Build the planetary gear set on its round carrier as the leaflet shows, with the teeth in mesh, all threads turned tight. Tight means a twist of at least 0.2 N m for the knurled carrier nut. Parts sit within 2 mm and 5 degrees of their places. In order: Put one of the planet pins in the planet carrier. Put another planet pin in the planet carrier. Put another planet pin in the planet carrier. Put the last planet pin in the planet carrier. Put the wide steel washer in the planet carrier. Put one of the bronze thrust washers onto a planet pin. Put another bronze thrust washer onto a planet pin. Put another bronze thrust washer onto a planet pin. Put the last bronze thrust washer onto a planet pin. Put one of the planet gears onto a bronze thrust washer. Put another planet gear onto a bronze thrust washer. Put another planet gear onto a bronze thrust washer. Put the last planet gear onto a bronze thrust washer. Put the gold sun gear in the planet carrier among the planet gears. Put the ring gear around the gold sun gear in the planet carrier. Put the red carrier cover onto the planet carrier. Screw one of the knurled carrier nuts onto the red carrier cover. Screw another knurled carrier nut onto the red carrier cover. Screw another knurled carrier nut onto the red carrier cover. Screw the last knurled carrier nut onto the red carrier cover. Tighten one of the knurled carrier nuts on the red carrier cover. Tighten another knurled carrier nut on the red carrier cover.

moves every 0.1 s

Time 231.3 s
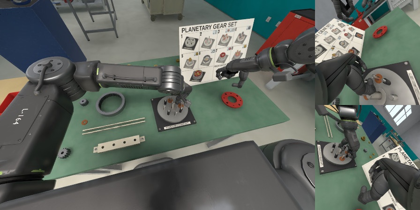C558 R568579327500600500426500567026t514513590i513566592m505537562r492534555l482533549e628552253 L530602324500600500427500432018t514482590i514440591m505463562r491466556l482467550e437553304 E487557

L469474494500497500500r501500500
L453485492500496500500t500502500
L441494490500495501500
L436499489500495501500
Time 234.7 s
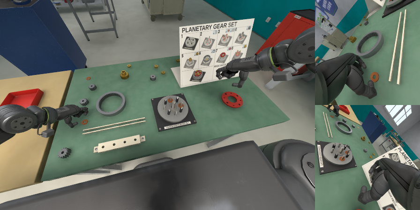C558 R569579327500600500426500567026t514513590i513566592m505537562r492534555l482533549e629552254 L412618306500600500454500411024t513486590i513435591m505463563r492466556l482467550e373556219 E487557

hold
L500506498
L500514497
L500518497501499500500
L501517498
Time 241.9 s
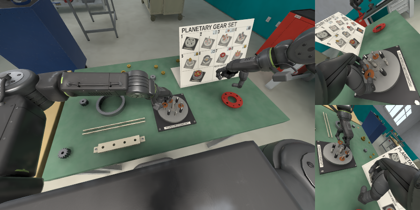C558 R568580327500600500426500567026t514513590i513566592m505537562r492534555l482533549e629552253 L510607319509599490427500432012t514478591i515445592m505462553r492464547l482464543e414558296 E487557

L499505499
L500506499
L500506498
L499506499
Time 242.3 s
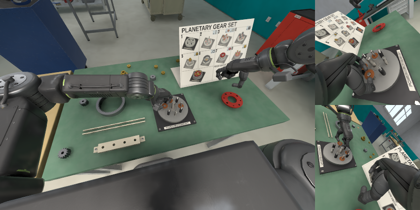C558 R568580327500600500426500567026t514513590i513566592m505537562r492534555l482533549e629552253 L510609319510599489427500432012t514478591i515445592m505462553r492464547l482464543e414560296 E487557

L499505499
L499504499
hold
L499499499500500500500
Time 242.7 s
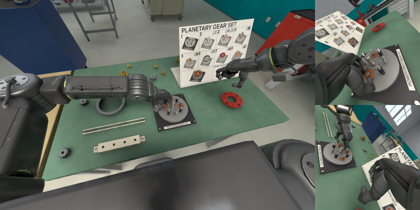C558 R568580327500600500426500567026t514513590i513566592m505537562r492534555l482533549e629552254 L510610319510599490427500432012t514478591i515445592m505462552r492464547l482464543e414561296 E487557

L499499500
hold
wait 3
Li501505498
Lt500499499i500502499
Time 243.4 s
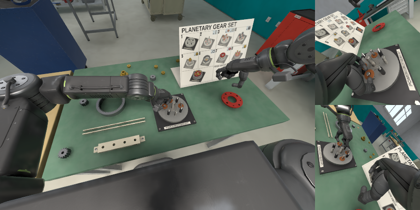C558 R568580327500600500426500567026t514513590i513566592m505537562r492534555l482533549e629552254 L510610319510599490427500432012t514478591i515445592m505462552r492464547l482464543e414561296 E487557

Lt500501500i500499500
Lt500502500
Lt500503500i500498500
Lt500503500i500497500
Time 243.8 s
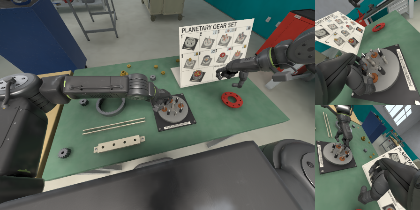C558 R568580327500600500426500567026t514513590i513566592m505537562r492534555l482533549e629552254 L510610319510599490427500432014t514480591i515443592m505462552r492464547l482464543e414561296 E487557

hold
hold
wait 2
L499490499
L499480499
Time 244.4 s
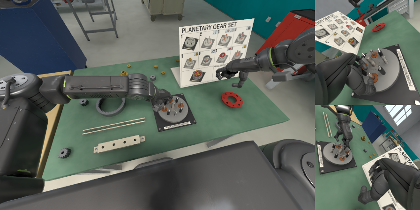C558 R568580327500600500426500567026t514513590i513566592m505537562r492534555l482533549e629552253 L510609319510599490427500432018t514482591i515441592m505462553r492464547l482464543e414560296 E487557

L499470499i500499500m500501502r500500501l500501501
L497467500500499500500t499502500i499497500m500501504l500501503
L484471507501496501500t499504500i498494500m500500505r500502505
L468478515503492503500i499495500m500500505r500501503l500502505
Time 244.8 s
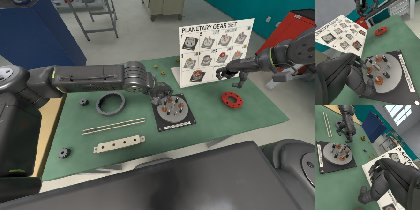C558 R568580327500600500426500567026t514513590i513566592m505537562r492534555l482533549e628552253 L508599320509599490428500431020t513484591i514438592m505463556r492465549l482465545e412554295 E487557

L453487522504489504500m500500505e471486482
L445494526505487506500m500501504r500500502l500500502
L443498528505486506500l500500501
L442499528504485506500l501500501
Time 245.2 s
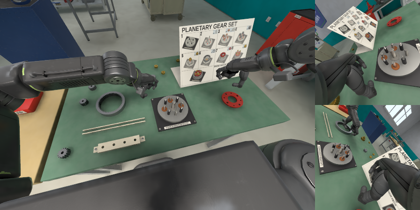C558 R568579327500600500426500567026t514513590i513566592m505537562r492534555l482533549e629552253 L491595329505600497439500421024t513486591i514435592m505464562r492466552l481466548e402550289 E487557

L442500528503485505500m500500501r500500502l501501502
L441500528502485504500
L441500529501486502500r500500502e479498479
L441500529500486501500
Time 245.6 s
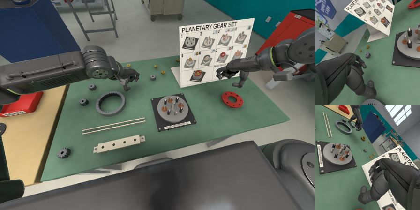C558 R569579327500600500426500567026t514513590i513566592m505537562r492534555l482533549e629552253 L470596340501600500454500411024t513486591i514435592m505464562r492466554l482467550e394550281 E487557

L441499529500486501500
L441499529500485501500
L441499529501485500500
L442499529501485500500
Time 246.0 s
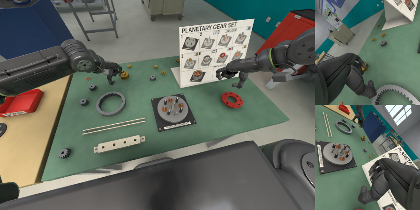C558 R569580327500600500426500567026t514513590i513566592m505537562r492534555l482533549e629552253 L450596350500600499470499405024t513486591i514435592m505464562r492466555l482467550e389551275 E487557

L441500529501485500500e494500492
L441500529500485501500
L441499529501486501500
L442499529501486501500
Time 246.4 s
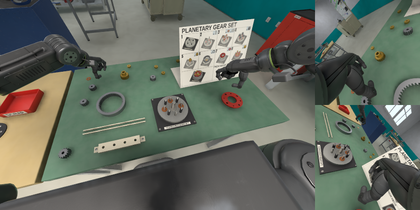C558 R569580327500600500426500567026t514513590i513566592m505537562r492534555l482533549e629552253 L429596361501600499488499401024t513486591i514435592m505464562r492466555l482467550e387551273 E487557

L442499529501485501500
L442500529500485501500
L442501529500485501500
L443505529501486501500
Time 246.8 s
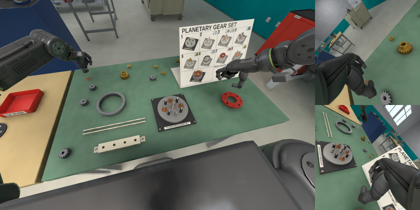C558 R569580327500600500426500567026t514513590i513566592m505537562r492534555l482533549e629552253 L408596372500600499505499400024t513486591i514435592m505464562r492466555l482467550e389553276 E487557

L447515527501486501500e516507519
L453528523501488501500e520513522
L467541517501491501500e519519518
L480549510e516524514
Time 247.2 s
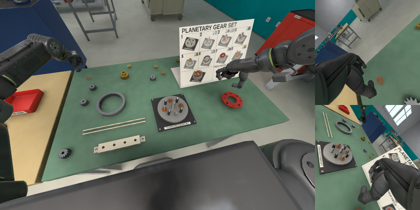C558 R569580327500600500426500567026t514513590i513566592m505537562r492534555l482533549e629552253 L391605380501600499520499402024t513486591i514435592m505464562r492466555l482467550e395557282 E487557

L492546504
L498535501501499501500
L500521500
hold
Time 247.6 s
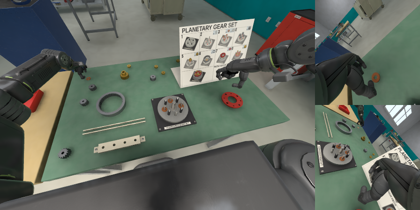C558 R569580327500600500426500567026t514513590i513566592m505537562r492534555l482533549e629552253 L389618381500600499522499402024t513486591i514435592m505464562r492466555l482467550e398563285 E487557

hold
hold
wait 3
L501499498
L502499498
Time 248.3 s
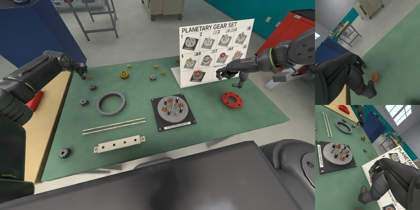C558 R569580327500600500426500567026t514513590i513566592m505537562r492534555l482533549e629552253 L389619381500600500522500402024t513486591i514435592m505464562r492466555l482467550e399563285 E487557

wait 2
L500499499
hold
L500500499
L500507498
